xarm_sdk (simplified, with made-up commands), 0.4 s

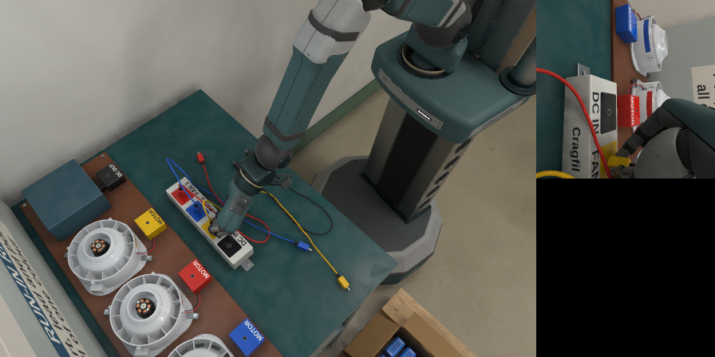R 670 13 54, 38 -44 -81, 76 65 0, 0, tips 13 38 123, 16 61 126, 7 45 62. Camera 793 427 914, -29 -44 -85, -83 56 -1
arm.set_servo_cartesian([669.8, 13.1, 53.6, 179.9, 35.7, 130.4])
arm.set_gripper_position(0)
arm.move_thumb(13.2, 38.3, 122.8)
arm.move_index(15.9, 60.5, 125.8)
arm.move_middle(6.7, 45.2, 62.5)

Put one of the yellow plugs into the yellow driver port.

arm.set_servo_cartesian([667.0, 15.4, 63.6, 179.9, 35.8, 131.0])
arm.set_gripper_position(272)
arm.move_thumb(15.9, 13.4, 124.5)
arm.move_index(14.9, 78.9, 125.0)
arm.move_middle(6.7, 44.2, 69.4)
